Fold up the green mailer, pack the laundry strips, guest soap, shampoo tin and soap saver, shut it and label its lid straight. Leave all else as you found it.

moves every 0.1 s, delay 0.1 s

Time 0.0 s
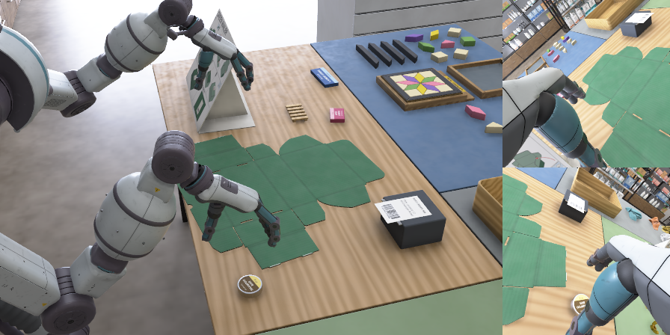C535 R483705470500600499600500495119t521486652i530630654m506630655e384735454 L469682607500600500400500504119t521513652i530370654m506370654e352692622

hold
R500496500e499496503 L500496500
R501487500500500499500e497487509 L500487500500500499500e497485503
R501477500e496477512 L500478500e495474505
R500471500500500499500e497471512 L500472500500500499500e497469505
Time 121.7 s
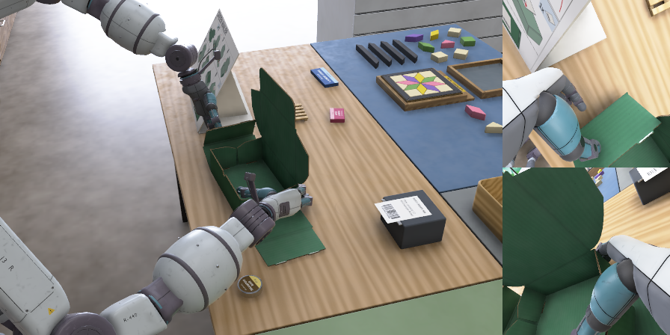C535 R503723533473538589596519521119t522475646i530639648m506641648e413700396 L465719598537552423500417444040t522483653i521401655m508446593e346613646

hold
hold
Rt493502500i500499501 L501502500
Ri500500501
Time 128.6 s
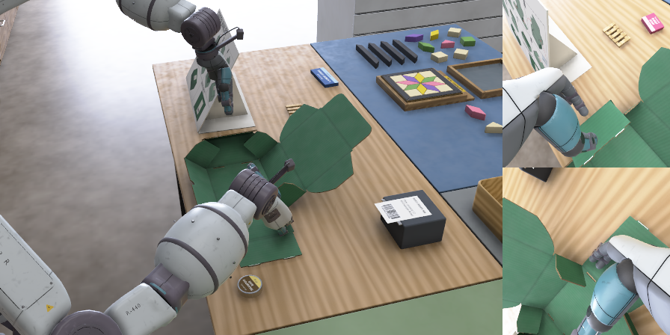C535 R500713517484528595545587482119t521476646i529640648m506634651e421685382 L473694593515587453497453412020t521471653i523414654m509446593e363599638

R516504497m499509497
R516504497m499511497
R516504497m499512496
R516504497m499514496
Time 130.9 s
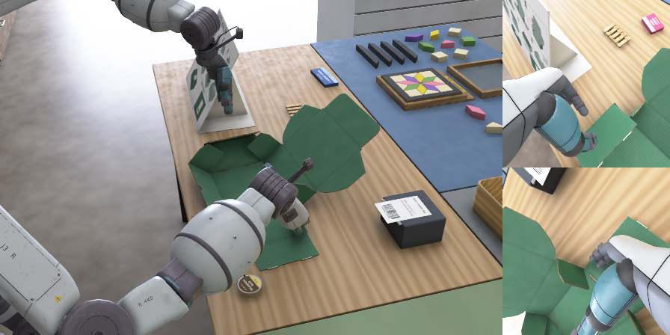C535 R510713516484529594546587481119t521476646i529640648m506638650e426684387 L473694593515587453497453412020t521471653i523414654m509446593e362602639

Rm498524489 Le494525503
L503501500e494525502
Le495525501
Le496524501
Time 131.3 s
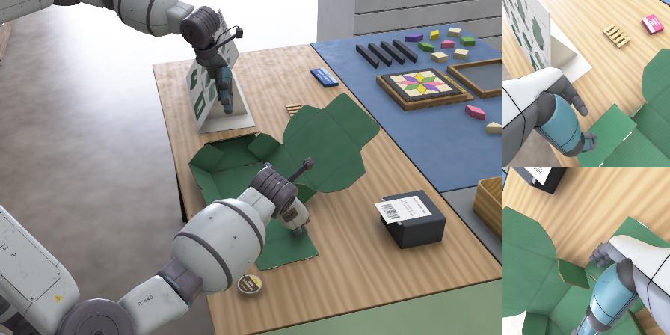C535 R510712516484528595545587481119t521476646i529640648m506639649e426683387 L473694593515587453497453412020t521471653i523414654m509446593e359616640

Rm498524489
L502502500
Rm498525489
hold
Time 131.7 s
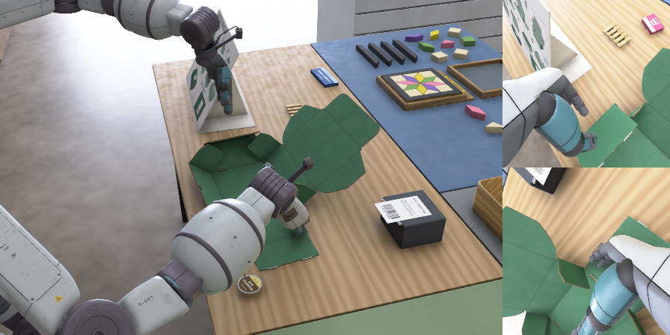C535 R510712516484529595546587481119t521476646i529640648m506639649e426684387 L473694593516587453496453412020t521471653i523414654m509446593e358619641

hold
L495503483504507498500t500505500i499495500
L487505466507513496500t501508500i499491500
L482505459508516495500t501511500i499489500
L482505460508516496500t500509500i499491500
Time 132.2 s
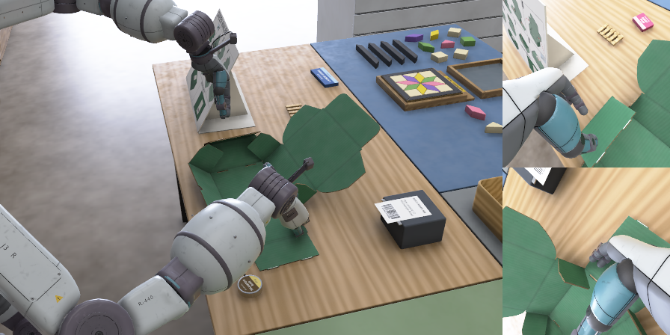C535 R510712516484529594545587481119t521476646i529640648m506640649e426684387 L470694587514589456486458410027t521475653i522409654m509446593e358619641

L483506460507516496500
L483506459507516496500i500498500
L482506460508516496500e507501496
L483506460508516495500e509500495
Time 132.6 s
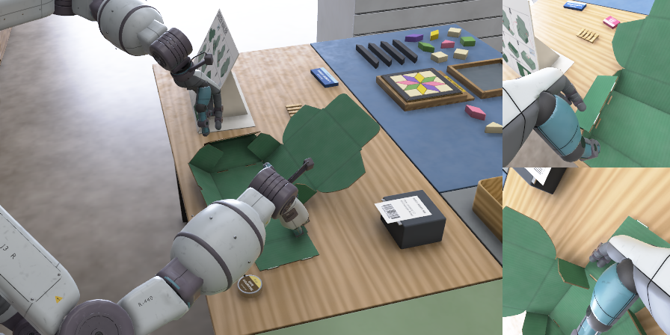C535 R510712516484528595545587482119t521476646i529640648m506640649e426684387 L460696567510593465459472413040t521483653i521401654m509446593e360621640

L485508462507515495500e510502494
Rm499525489 L487513466507515496500e511506493
L492521472507516496500e511509492
L497529477507516496500e510513492
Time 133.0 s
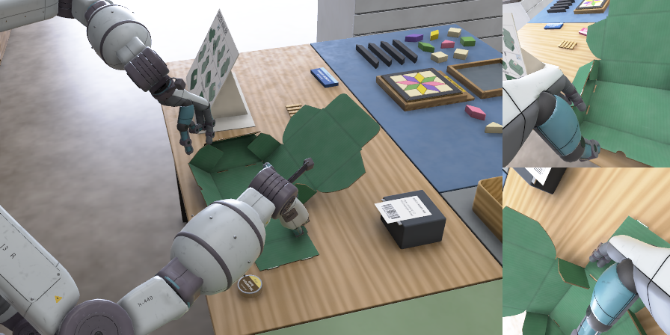C535 R510712516484528595545587482119t521476646i529640648m506640649e426684387 L454699554510596473441484421040t521484653i521401654m509446593e363622637

L502537485507516496500e508516493
L505542490507515495500e506519493
L505549496504509497500e503524493
Rm498525489 L506549500e502525492
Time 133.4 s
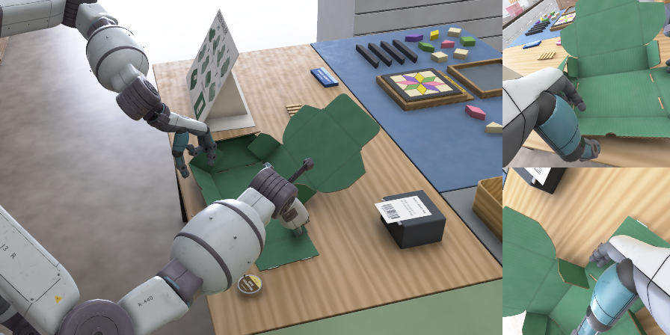C535 R510712516484528595545587482119t521476646i529640648m506640649e426684387 L453714546511598482423497436040t521484653i521401654m509446593e368628634

L510533503
L515511505499500501500
L517499505496501506500
L516498504491503511500
